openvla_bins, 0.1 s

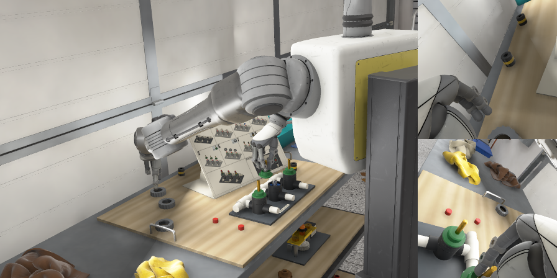R 198 94 1633, 7 95 31, -89 20 -42, 1, tips 17 42 135, 26 60 136, 7 58 135, -11 44 66. L -195 160 1782, 7 95 30, 11 29 -95, 77, tips 11 -4 134, 26 -97 135, 7 -98 135, -11 -43 71. Base. Camera 741, -7 -95 -30

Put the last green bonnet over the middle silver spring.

128 128 128 128 128 128 0 128 128 127 128 128 128 128 128 128 128 128 128 128 128 128 128 128 128 191 128 128 128 128 128 128 128 128 128 128 128 128 128 128 128
